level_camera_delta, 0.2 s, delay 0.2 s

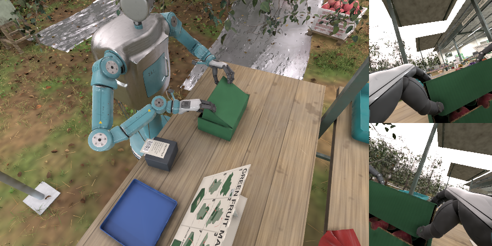R 64 665 610, 71 67 21, 69 -62 -38, 60, tips 15 10 125, 21 84 125, 4 85 126. L 163 663 790, 20 67 -72, -69 61 38, 54, tips 16 -13 124, 21 -80 125, 5 -83 126. Base. Camera 810, -5 78 63, 100 6 0

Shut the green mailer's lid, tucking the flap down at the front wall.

R492510506508500513499t500500500i500500500m501498499 L491510505507500512498t500500500i501501500m500502500 B500500500
